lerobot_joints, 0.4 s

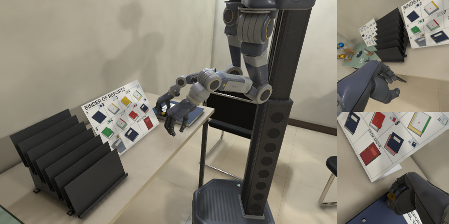R joints 53 -2 -48 74 7 -37 -14, 460 -204 44, 0 0 -100, 100 6 0, 16, tips 15 31 124, 21 62 125, 3 63 125, -13 59 122, -27 60 110. L joints 55 -20 -21 126 6 -72 -22, 343 302 241, 0 0 -100, -97 -26 0, 20, tips 15 -29 124, 21 -64 126, 4 -64 125, -12 -65 122, -28 -67 109. Torso joints 759. Base. Camera 296 1095 739, 9 -88 -47, -100 -10 -1
{"right_j1.pos": 53.0, "right_j2.pos": -1.7, "right_j3.pos": -47.8, "right_j4.pos": 74.2, "right_j5.pos": 7.4, "right_j6.pos": -36.7, "right_j7.pos": -13.6, "right_grip.pos": 17, "right_thumb_x.pos": 15.0, "right_thumb_y.pos": 31.4, "right_thumb_z.pos": 123.8, "right_index_x.pos": 21.3, "right_index_y.pos": 62.2, "right_index_z.pos": 124.7, "right_middle_x.pos": 3.5, "right_middle_y.pos": 63.2, "right_middle_z.pos": 125.4, "right_ring_x.pos": -12.9, "right_ring_y.pos": 58.7, "right_ring_z.pos": 121.9, "right_little_x.pos": -27.4, "right_little_y.pos": 60.0, "right_little_z.pos": 109.6, "left_j1.pos": 54.6, "left_j2.pos": -20.2, "left_j3.pos": -21.2, "left_j4.pos": 125.5, "left_j5.pos": 5.9, "left_j6.pos": -72.0, "left_j7.pos": -21.8, "left_grip.pos": 21, "left_thumb_x.pos": 15.1, "left_thumb_y.pos": -29.4, "left_thumb_z.pos": 124.2, "left_index_x.pos": 21.0, "left_index_y.pos": -64.2, "left_index_z.pos": 125.5, "left_middle_x.pos": 4.1, "left_middle_y.pos": -64.5, "left_middle_z.pos": 125.3, "left_ring_x.pos": -12.5, "left_ring_y.pos": -65.0, "left_ring_z.pos": 121.7, "left_little_x.pos": -27.6, "left_little_y.pos": -67.2, "left_little_z.pos": 109.2, "t1.pos": 759.0, "forward.pos": 0.0, "left.pos": 0.0, "turn_left.pos": 0.0}

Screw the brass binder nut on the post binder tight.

{"right_j1.pos": 47.7, "right_j2.pos": 0.4, "right_j3.pos": -56.3, "right_j4.pos": 72.9, "right_j5.pos": -27.4, "right_j6.pos": -44.3, "right_j7.pos": 47.8, "right_grip.pos": 2, "right_thumb_x.pos": 16.1, "right_thumb_y.pos": 45.4, "right_thumb_z.pos": 119.7, "right_index_x.pos": 20.2, "right_index_y.pos": 53.4, "right_index_z.pos": 122.0, "right_middle_x.pos": 4.5, "right_middle_y.pos": 56.2, "right_middle_z.pos": 123.4, "right_ring_x.pos": -12.9, "right_ring_y.pos": 56.8, "right_ring_z.pos": 121.9, "right_little_x.pos": -27.4, "right_little_y.pos": 59.9, "right_little_z.pos": 109.6, "left_j1.pos": 54.6, "left_j2.pos": -20.1, "left_j3.pos": -21.3, "left_j4.pos": 125.5, "left_j5.pos": 5.9, "left_j6.pos": -72.0, "left_j7.pos": -21.7, "left_grip.pos": 20, "left_thumb_x.pos": 15.1, "left_thumb_y.pos": -29.8, "left_thumb_z.pos": 124.4, "left_index_x.pos": 21.0, "left_index_y.pos": -64.7, "left_index_z.pos": 125.5, "left_middle_x.pos": 4.1, "left_middle_y.pos": -64.0, "left_middle_z.pos": 125.5, "left_ring_x.pos": -12.5, "left_ring_y.pos": -64.9, "left_ring_z.pos": 121.7, "left_little_x.pos": -27.6, "left_little_y.pos": -67.1, "left_little_z.pos": 109.1, "t1.pos": 759.0, "forward.pos": 0.0, "left.pos": -0.1, "turn_left.pos": 0.0}
